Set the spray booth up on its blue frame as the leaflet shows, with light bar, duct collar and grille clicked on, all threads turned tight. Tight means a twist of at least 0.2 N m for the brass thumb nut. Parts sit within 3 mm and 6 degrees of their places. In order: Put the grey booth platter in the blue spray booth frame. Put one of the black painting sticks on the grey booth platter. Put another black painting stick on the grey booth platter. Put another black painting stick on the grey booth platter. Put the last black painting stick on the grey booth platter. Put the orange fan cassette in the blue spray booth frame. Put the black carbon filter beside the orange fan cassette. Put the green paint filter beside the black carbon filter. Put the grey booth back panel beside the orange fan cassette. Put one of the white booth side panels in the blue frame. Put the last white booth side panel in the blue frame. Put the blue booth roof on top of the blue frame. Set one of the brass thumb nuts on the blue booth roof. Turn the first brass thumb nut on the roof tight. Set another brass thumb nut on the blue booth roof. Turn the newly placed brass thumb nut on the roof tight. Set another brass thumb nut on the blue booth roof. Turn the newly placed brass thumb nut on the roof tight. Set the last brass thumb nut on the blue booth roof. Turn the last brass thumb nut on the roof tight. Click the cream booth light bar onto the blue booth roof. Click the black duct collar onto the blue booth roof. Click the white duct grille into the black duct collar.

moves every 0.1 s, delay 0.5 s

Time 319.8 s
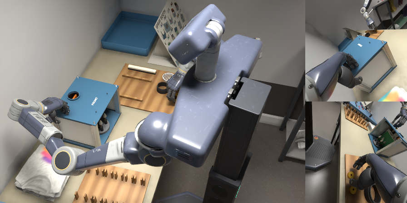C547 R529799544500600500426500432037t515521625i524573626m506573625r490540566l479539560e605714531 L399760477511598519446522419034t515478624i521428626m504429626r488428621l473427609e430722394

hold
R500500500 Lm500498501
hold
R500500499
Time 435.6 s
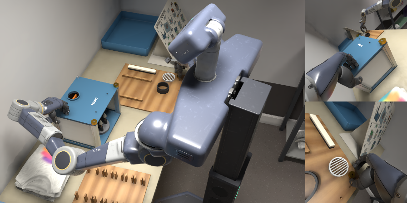C547 R535802594500600500486500599038t515520625i524573625m506573625r490541566l478539560e564768495 L399760477511598519446522419034t515478624i521429625m504429625r488428621l473427609e430722394

Li499500500
hold
Rt500505500i500496500m500496500 Lm500499502
Rt500506500i500495500m500495500
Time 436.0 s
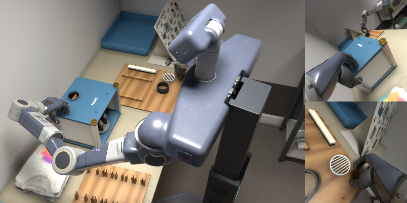C547 R535805594499600500486500599038t515520625i524573625m506573625r490541566l478539560e563768495 L400760477511598519446522419034t515478624i522429625m504429625r488428621l473427609e430722394

Ri500495500m500495500
Rt500505500i500495500m500495500 Lm500498501
Rt500505500i500495500m500495500
Rt500505500i500495500m500495500
Rt500505500i500495500m500495500
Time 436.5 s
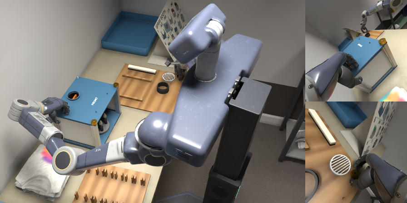C547 R535805594499600500486500599031t515524625i524570625m506570625r490541566l478539560e563768495 L400760477511598519446522419034t515478624i521429625m504429625r488428621l473427609e430722394

Rt500500499i500495500m500499500 Lm500499502
R500500500t500505498i499499499m500498498
Rt501510498i499498499m500496498r500500497l501501498
Rt501510498 Li501501500
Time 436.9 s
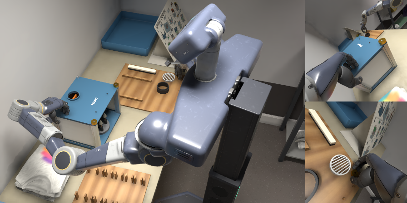C547 R535805594500600500486500599020t515529625i524564625m506565626r490541566l478539560e563768495 L399760477511598519446522419034t515478624i521428625m504428625r488428621l473427609e430722394

Rt501507498m500497499r500500497l501500497
Rt500506498r500500497l500500498
Rm500496499r500500497l500500498
Rr500500497l500500498 Li500501500
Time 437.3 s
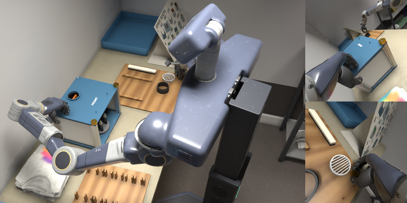C547 R535805594500600500486500599018t515529624i524563625m506564625r490541565l478539559e563768495 L399760477511598519446522419034t515478624i521428625m504429625r488428621l473427609e430722394

R500498499l500501498
R500492499i499497499r500501498l500501498
R500484499t500507499m500496498l500501498
R498476499500499500500r499501498 Li499501500
